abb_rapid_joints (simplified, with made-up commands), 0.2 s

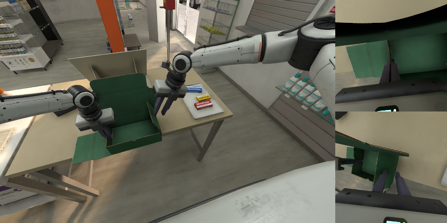R joints 102 34 -116 91 111 -52 44, 521 -97 928, 8 35 -93, 7 -94 -34, 32. L joints 92 27 -115 83 95 -66 56, 513 156 839, 1 0 -100, 3 -100 0, 2. Torso joints 390. Base. Head -17 48. Camera 144 -23 1358, 64 -19 -74, -29 -96 0
T_ROB_R: MoveAbsJ [102.5,34.2,-116.4,90.9,111.1,-52.1,44.3], v10, fine, tool0;
T_ROB_R: g_MoveTo 31.8;
T_ROB_L: MoveAbsJ [91.8,27.4,-114.8,82.7,94.8,-66.3,55.6], v10, fine, tool0;
T_ROB_L: g_MoveTo 2.3;
Set_torso [390.3];
Set_base [0.0,0.0,0.0];
Set_head [-16.9,48.0];

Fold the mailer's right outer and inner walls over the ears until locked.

T_ROB_R: MoveAbsJ [100.8,32.5,-116.5,90.0,110.1,-50.7,45.2], v100, fine, tool0;
T_ROB_L: MoveAbsJ [91.1,27.1,-114.9,81.7,94.9,-66.0,55.3], v20, fine, tool0;
T_ROB_L: g_MoveTo 0.1;
Set_head [-16.8,47.9];
